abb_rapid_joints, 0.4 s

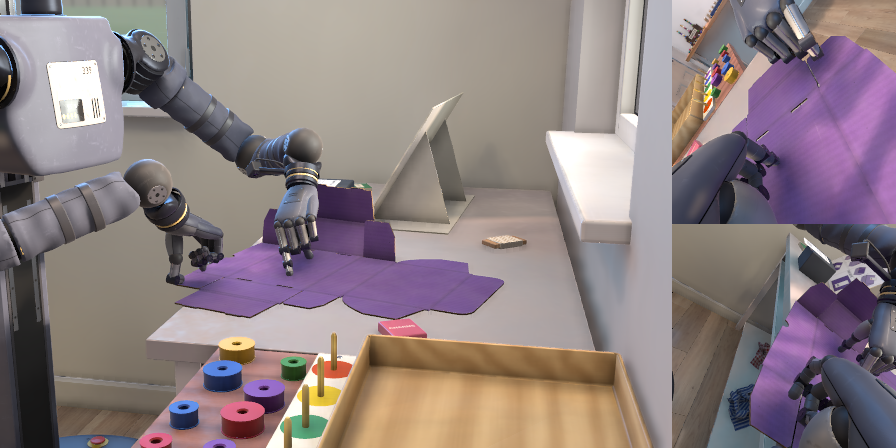R joints 30 35 -48 117 70 -71 -33, 381 -41 13, 0 8 -100, 1 100 8, 31, tips 16 15 107, 16 78 108, 6 44 74, -10 40 66, -21 39 59. L joints 32 40 -41 108 67 -68 -41, 489 130 13, 19 3 -98, -17 99 0, 68, tips 12 10 123, 12 -101 125, 6 -43 68, -10 -40 60, -21 -40 54. Torso joints 634. Base. Camera 1200 -1143 436, -43 87 -24, 89 45 0
T_ROB_R: MoveAbsJ [30.0,35.2,-47.8,116.8,69.9,-71.4,-33.0], vmax, fine, tool0;
T_ROB_R: g_MoveTo 30.9;
T_ROB_R: Set_thumb [15.8,15.2,107.5];
T_ROB_R: Set_index [15.9,78.5,108.4];
T_ROB_R: Set_middle [6.2,43.5,74.1];
T_ROB_R: Set_ring [-9.7,39.8,65.6];
T_ROB_R: Set_little [-21.4,39.2,59.2];
T_ROB_L: MoveAbsJ [32.3,40.4,-40.9,107.6,66.5,-68.2,-41.2], vmax, fine, tool0;
T_ROB_L: g_MoveTo 67.5;
T_ROB_L: Set_thumb [12.3,10.4,123.3];
T_ROB_L: Set_index [12.2,-100.7,124.8];
T_ROB_L: Set_middle [6.4,-43.5,68.0];
T_ROB_L: Set_ring [-9.5,-39.9,60.1];
T_ROB_L: Set_little [-20.9,-40.2,54.4];
Set_torso [633.8];
Set_base [0.0,0.0,0.0];

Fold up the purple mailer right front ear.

T_ROB_R: MoveAbsJ [27.7,35.1,-47.0,114.4,71.8,-67.5,-37.4], vmax, fine, tool0;
T_ROB_R: g_MoveTo 30.7;
T_ROB_R: Set_thumb [15.8,14.9,107.5];
T_ROB_R: Set_index [15.7,78.3,108.0];
T_ROB_R: Set_middle [6.2,43.5,73.8];
T_ROB_R: Set_ring [-9.8,40.0,65.7];
T_ROB_R: Set_little [-21.1,39.3,59.3];
T_ROB_L: MoveAbsJ [31.4,40.0,-41.6,104.4,66.7,-67.4,-43.6], vmax, fine, tool0;
T_ROB_L: g_MoveTo 52.2;
T_ROB_L: Set_thumb [15.3,-13.7,127.4];
T_ROB_L: Set_index [15.1,-79.7,128.8];
T_ROB_L: Set_middle [6.4,-43.5,64.0];
T_ROB_L: Set_ring [-9.5,-40.8,57.2];
T_ROB_L: Set_little [-21.2,-41.3,51.8];
Set_torso [632.4];
